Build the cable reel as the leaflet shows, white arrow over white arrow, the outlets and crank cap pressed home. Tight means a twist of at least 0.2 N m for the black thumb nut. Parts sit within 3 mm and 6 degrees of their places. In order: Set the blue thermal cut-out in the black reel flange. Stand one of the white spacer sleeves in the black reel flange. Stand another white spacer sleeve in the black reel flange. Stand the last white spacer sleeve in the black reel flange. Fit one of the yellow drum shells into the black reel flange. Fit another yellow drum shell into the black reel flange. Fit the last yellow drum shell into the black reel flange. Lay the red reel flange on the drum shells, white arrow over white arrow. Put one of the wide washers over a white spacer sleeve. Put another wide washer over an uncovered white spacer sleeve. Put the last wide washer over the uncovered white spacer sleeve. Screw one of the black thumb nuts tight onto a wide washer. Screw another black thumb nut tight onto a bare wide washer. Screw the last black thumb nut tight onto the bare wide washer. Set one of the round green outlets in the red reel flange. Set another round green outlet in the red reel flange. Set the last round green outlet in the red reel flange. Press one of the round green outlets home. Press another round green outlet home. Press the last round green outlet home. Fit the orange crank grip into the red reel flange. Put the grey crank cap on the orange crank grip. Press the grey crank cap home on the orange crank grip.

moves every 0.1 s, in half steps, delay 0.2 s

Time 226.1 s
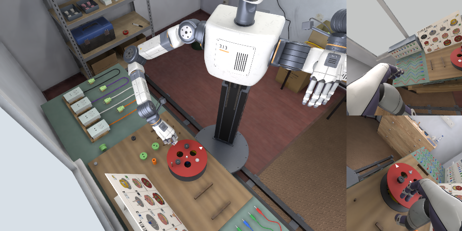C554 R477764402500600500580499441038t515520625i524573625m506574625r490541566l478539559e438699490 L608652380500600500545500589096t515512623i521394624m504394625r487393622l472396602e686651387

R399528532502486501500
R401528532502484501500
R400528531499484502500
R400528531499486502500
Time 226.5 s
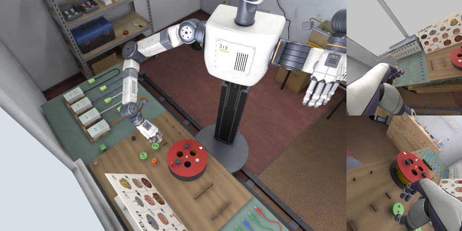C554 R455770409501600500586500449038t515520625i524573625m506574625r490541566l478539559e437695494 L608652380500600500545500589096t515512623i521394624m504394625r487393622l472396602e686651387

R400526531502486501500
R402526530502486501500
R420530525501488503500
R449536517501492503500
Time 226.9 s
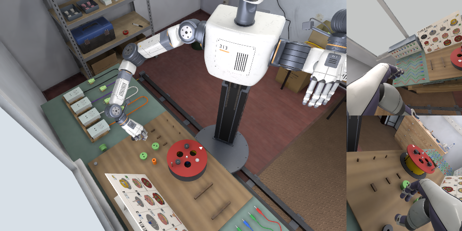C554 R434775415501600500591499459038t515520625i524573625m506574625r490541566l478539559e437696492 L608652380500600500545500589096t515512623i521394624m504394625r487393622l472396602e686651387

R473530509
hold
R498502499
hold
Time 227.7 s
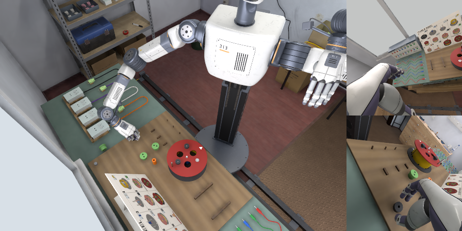C554 R424781418499600500593501463038t515520625i524573625m506574625r490541566l478539559e438700486 L608652380500600500545500589096t515512623i521394624m504394625r487393622l472396602e686651387

R500526500i500495500
R502520501t500506500i500494500m500495500
R500510500t500505500i500494500m500495500
R500504500t500505500i500494500m500495500
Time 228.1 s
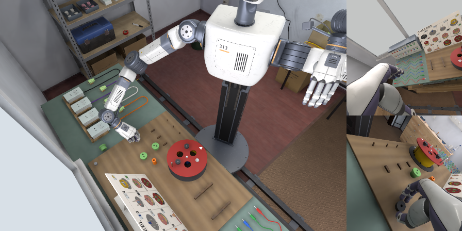C554 R424786418500600500593500464027t515527625i524568626m506569625r490541566l478539559e440702483 L608652380500600500545500589096t515512623i521394624m504394625r487393622l472396602e686651387

Rt500500499i500499500m500495500
Rm500495500
Rt501506499i499496499m500499500
Rt501513497i499493498m500498498r500500498l500500498
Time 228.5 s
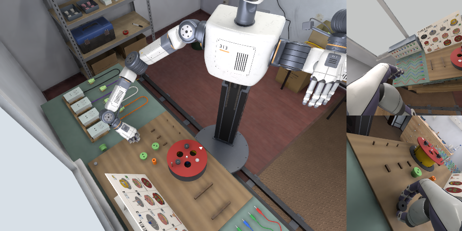C554 R424787418500600500593501464021t514528625i524565626m506564625r490541566l478539559e440703483 L608652380500600500545500589096t515512623i521394624m504394625r487393622l472396602e686651387

Rt501513497r500500497l501500497
Rt501514496i499493498m500496498
Ri498492498m500495498r500500497l501501497
R501482498r500500497
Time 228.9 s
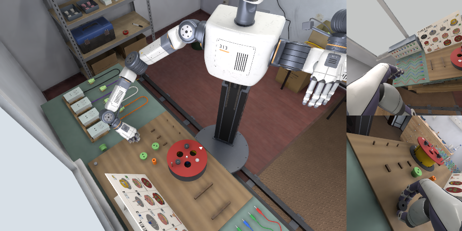C554 R424787418500600500593501464019t514530624i524564626m506564625r490540563l479539557e440703483 L608652380500600500545500589096t515512623i521394624m504394625r487393622l472396602e686651387

R504454498t502514497l500500498e484472521
R521436490500506500500m500494498r500500497l500500498e480462535
R547432478500516500500t502514496i499491497l500500498
R572448465499524497500r499501497l500501498
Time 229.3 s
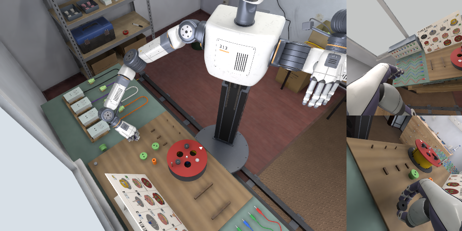C554 R425781417499600500593501463019t514530624i524564626m506564625r491540560l479540554e439700485 L608652380500600500545500589096t515512623i521394624m504394625r487393622l472396602e686651387

R586468458498528499500t503515495l500501498
R593484455500530500500t503517494i498490497m500493497
R596486454500532500500t503518494r500501499l500501499
R595486452498532499500
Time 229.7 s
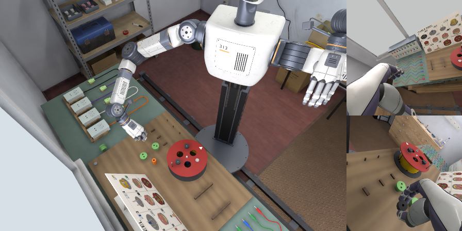C554 R441771410499600500585501448018t514531624i525564625m506564625r490541557l478541552e437695493 L608652380500600500545500589096t515512623i521394624m504394625r487393622l472396602e686651386

R594486453499532497500t503517495r500502499
R596486454499532497500
R596486454500532500500
R593486455500532500500
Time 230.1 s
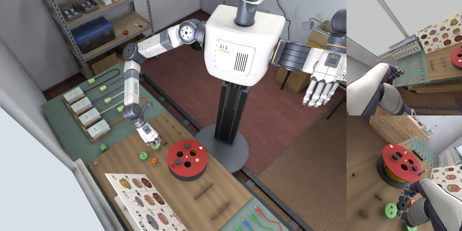C554 R461768400500600500571500429018t515531624i525564625m506564625r490543556l478542551e437697493 L608652380500600500545500589096t515512623i521394624m504394625r487393622l472396602e686651386

R594486453500532500500
R594486453500532500500
R594486453500534500500
R594486453498534499500
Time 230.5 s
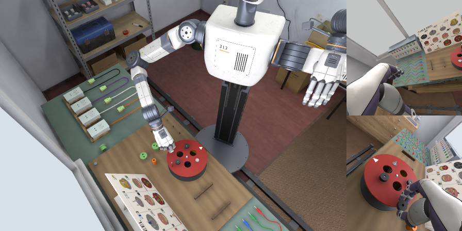C554 R481766390500600500553501415018t515531624i525564625m506563624r490543556l478542551e441704487 L608652380500600500545500589096t515512623i521394624m504394625r487393622l472396602e686651386

R594484453498532499500
R591486454500532500500
R590486456500530500500
R572498465500524500500
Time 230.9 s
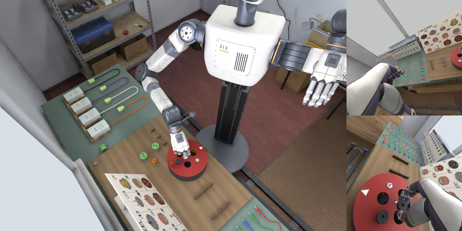C554 R501762380500600500532500405018t515531624i525564625m506563624r490543556l478542551e451717477 L608652380500600500545500589096t515512623i521394624m504394625r487393622l472396602e686651386

R548514476499516502500
R524520489499508502500
R509510496500504500500
hold
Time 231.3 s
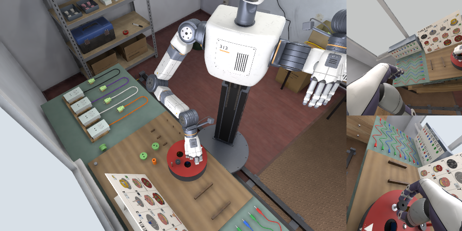C554 R514763374500600500516500401018t515531624i525564625m506563624r490543556l478542551e465727467 L608652380500600500545500589096t515512623i521394624m504394625r487393622l472396602e686651386

hold
hold
hold
hold
R497500501
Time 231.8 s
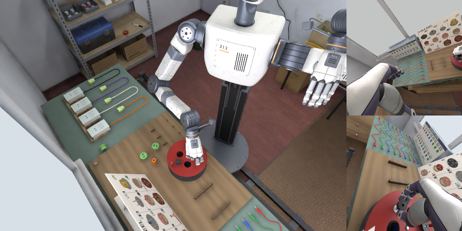C554 R515764374500600500515500401018t515531624i525564625m506563624r490543556l478542551e466728467 L608652380500600500545500589096t515512623i521394624m504394625r487393622l472396602e686651386

hold
hold
hold
R500500500501500498500
R499502502502500497500
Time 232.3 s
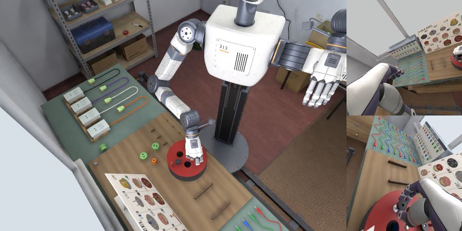C554 R514764374500600500515500401018t515531624i525564625m506563624r490543556l478542551e466728467 L608652380500600500545500589096t515512623i521394624m504394625r487393622l472396602e686651386

R499502502504500493500
R499502502506500494500
R499502502505500496500
R500504500
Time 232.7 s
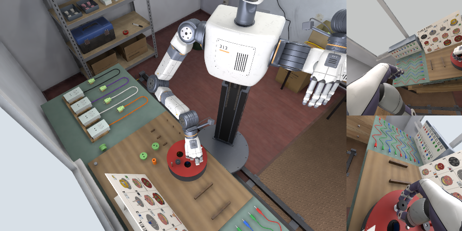C554 R514764374503600502515502401018t515531624i525564625m506563624r490543556l478542551e466728467 L608652380500600500545500589096t515512623i521394624m504394625r487393622l472396602e686651386

R500508500
R500508500
R500508500
R500510500
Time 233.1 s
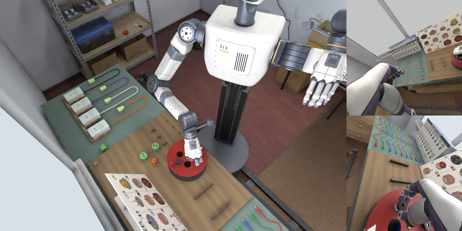C554 R514765374504600504515503401018t515531624i525564625m506563624r490543556l478542551e466728467 L608652380500600500545500589096t515512623i521394624m504394625r487393622l472396602e686651386

R500510500
R502508501
R502506501
hold
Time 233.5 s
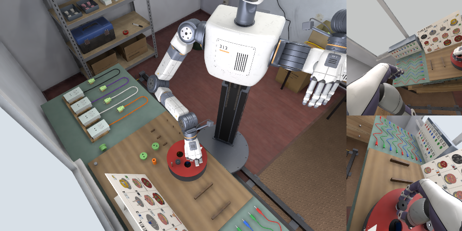C554 R514767374504600504515503401018t515531624i525564625m506563624r490543556l478542551e466728467 L608652380500600500545500589096t515512623i521394624m504394625r487393622l472396602e686651386

R499502502
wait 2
R499502502500524500500t502525491i497485495m499489496
R499502502500560500500t503527490i497484495e553530510
R499502502500586500500m499488495
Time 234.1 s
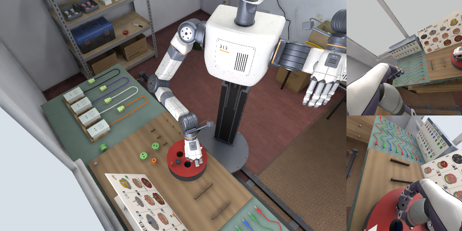C554 R514768374504600504515503401018t515531624i525564626m506563624r490543556l478542551e466728467 L608652380500600500545500589096t515512623i521394624m504394625r487393622l472396602e686651386

R499502502500594500500m500489496
R497502501502596501500t502513496i499493498m500495498
R497502501502596501500t500499500i500501500m500501500e604528474
R497502501501572506500t500498500i500503500m500503500
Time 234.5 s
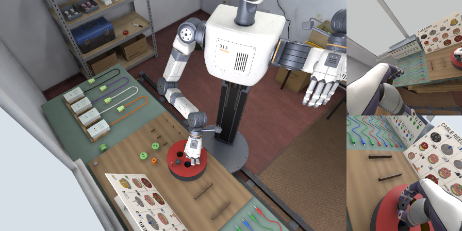C554 R515768374506600501464503407017t514531624i525564626m506563624r490543556l478542551e481736469 L608652380500600500545500589096t515512623i521394624m504394625r487393622l472396602e686651387

R498502499504538512500t500496500i499504500m500505500
R501502498504506512500t501494500i499505500m500505501r500498502l500499502
R501500498501484506500r500499504l501497503
R500502500500454500500i500502500r500497504l501498505
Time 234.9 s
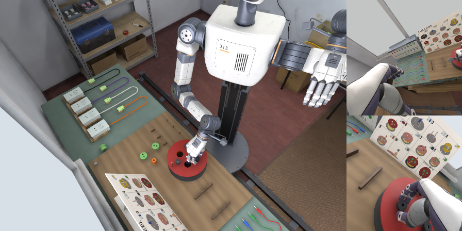C554 R514768374503600499423502436023t514528624i525567626m506566624r490543556l478542551e497740464 L608652380500600500545500589096t515512623i521394624m504394625r487393622l472396602e686651386

R500502500500418500500t501500500m501501500r500499505l500499503e406480528
R497500501500396500500i500499500r500500504l500500502
R497498501500388500500r500500504l500500502
R500498500499388497500r500500502
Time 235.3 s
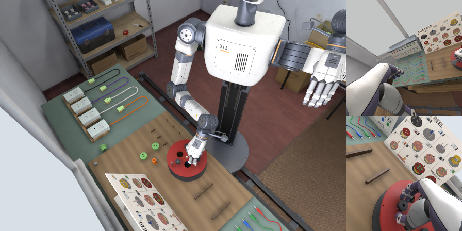C554 R515768374500600500447500415031t515523624i524570626m506569625r490540561l478539556e488738467 L608652380500600500545500589096t515512623i521394624m504394625r487393622l472396602e686651386

R502498501499388497500r500500502l501500502
R500498500499390497500
R498498499499396497500l500500502
R498498499499398497500l500500501
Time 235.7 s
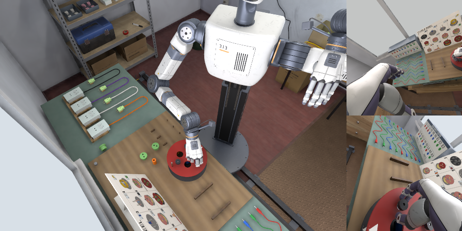C554 R515768374499600501525501403031t515524624i524569626m507570625r490540565l478539558e464726467 L608652380500600500545500589096t515512623i521394624m504394625r487393622l472396602e686651387

R501498498499400497500e467440429
R499498497501398498500
R499498497501394498500
R503498499501392498500
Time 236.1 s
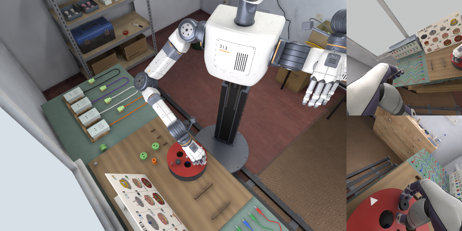C554 R514769375499600500584501446031t515524624i524569626m507570625r490541566l479539559e452712455 L608652380500600500545500589096t515512623i521394624m504394625r487393622l472396602e686651386

R503498499501388498500
R501498498501388498500t500505500i500493500m500495500
R501498498501390498500
R501498498500402500500t500505500i500493499m500495500
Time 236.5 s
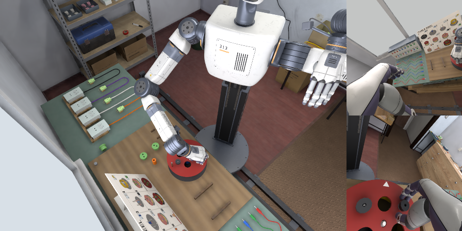C554 R514768374499600500598501521031t515524624i524569626m507570625r490541566l479539559e457707438 L608652380500600500545500589096t515512623i521394624m504394625r487393622l472396602e686651386

R500498500502440501500t500504500i500493500m500501500
R500498500502490501500t500506499i499496499m500497499
R499500502500550500500t501515495i498493497m499492497r500500498l500500498e471508531
R499502502499594502500r500500497l501500497
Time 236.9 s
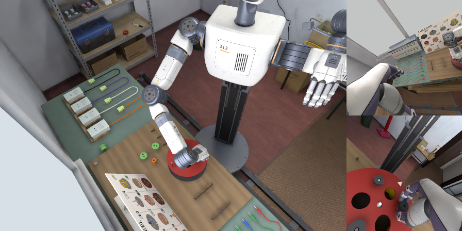C554 R514768374500600500565500576021t516528625i525562626m507566626r490541566l479539559e467703423 L608652380500600500545500589096t515512623i521394624m504394625r487393622l472396602e686651386

R500500500500612500500m500494498r500500497
R500500500500616500500t501516495i499492497m500492497r500500497l501501497
R498500499500616500500t502518494i498490497m500490496r500500497e450518594
R498498499498614499500t502521493i498489497m499489496r500500497l500500498
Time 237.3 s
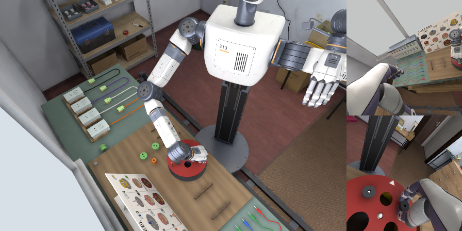C554 R514768374499600500595501532018t515530624i524561625m506565625r490541563l479539557e459706434 L608652380500600500545500589096t515512623i521394624m504394625r487393622l472396602e686651387

R500498500498610499500t503523491i498487496m499487495r500500497l500500498e490540593
R498498499498608499500t503525490i498486495l500500498e524566592
R498498499497606501500r500501498l500501498
R498498499499606502500r500501498e554564563
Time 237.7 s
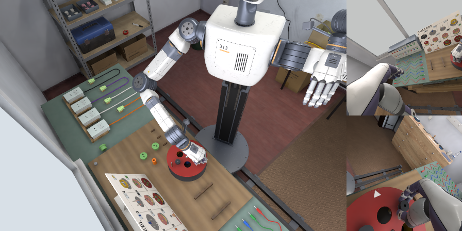C554 R515768374500600501588501453017t515531624i524561625m506565625r490540559l479540554e452712453 L608652380500600500545500589096t515512623i521394624m504394625r487393622l472396602e686651387

R498498499499608502500t502524491m500486494l500501499
R498498499499614502500
R496498500499616502500r499501499l500501499
R496498500499618502500t502521492i497489496m500488495
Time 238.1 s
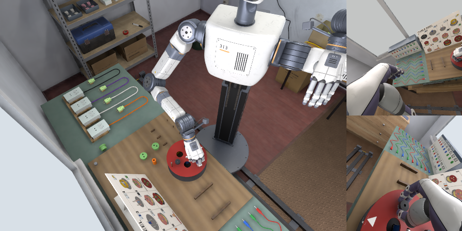C554 R515768374500600501531501405016t515532624i525561625m505565625r490541557l478541552e464726467 L608652380500600500545500589096t515512623i521394624m504394625r487393622l472396602e686651387

R496498500501616503500t501509497i499495498m500495498r500501500e631546481
R500498500501612503500t500499500i500501500m500501500r501499501l500499501
R500498500501578503500t500498500i500503500m500503500
Rt500496500i500505500m500505500
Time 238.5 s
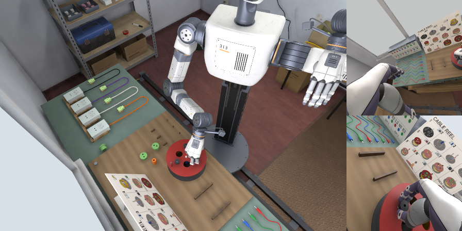C554 R514768374501600500449501414017t516531624i525561625m506565625r490542556l478542551e490739468 L608652380500600500545500589096t515512623i521394624m504394625r487393622l472396602e686651387

R497500501500472500500t500494500i500508500m500505500r500499502l500500502
R497500501500420500500i499507500m500503500r499501504l501498503e405486527
R499500502500390500500t500498500i499503500m500499500r499500505l501499505
R500500500500384500500
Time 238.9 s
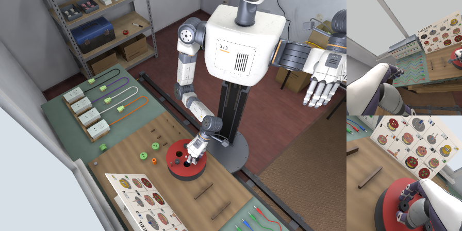C554 R515768374500600500428500430028t515526624i525567625m506571625r491541558l478541552e499740466 L608652380500600500545500589096t515512623i521394624m504394625r487393622l472396602e686651386

R503500499499384497500l500500503
R503498499499384497500r500500502
R502498501499386497500r500500502l500500502
R499498502499388497500r500500502
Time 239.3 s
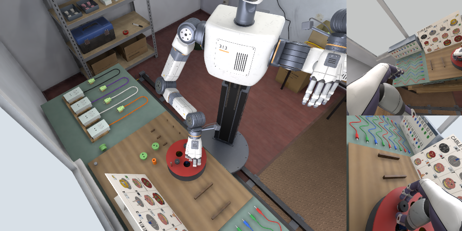C554 R514768374499600501501501400031t515524624i524570625m506570625r490541563l479539557e473732469 L608652380500600500545500589096t515512623i521394624m504394625r487393622l472396602e686651386

R497498501499392497500r500500502
R498498499499394497500e461436427
R499498497499392497500
R499496497499388497500
